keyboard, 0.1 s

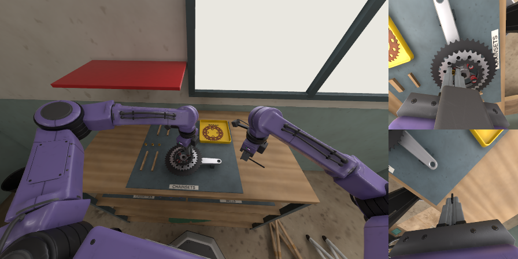R 217 475 301, 0 100 0, 64 0 77, 4. L -27 511 356, 0 100 -1, -53 -1 -85, 8. Base. Head 13 46. Camera 598, 0 72 70, 100 0 0

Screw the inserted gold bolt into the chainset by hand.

R> x4 L> e13 x8
